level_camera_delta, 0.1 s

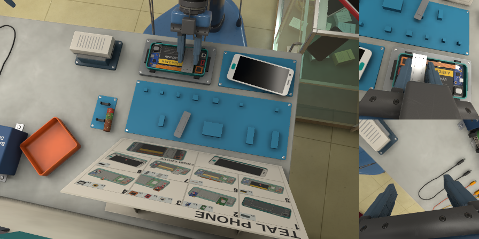R -499 573 421, 1 100 -10, -63 -7 -78, 94. L -44 729 368, -13 75 -65, -98 0 19, 30. Base. Camera 1620, -9 96 26, 100 9 0

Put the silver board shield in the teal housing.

R500500500 L504502503500500500498 B500500500
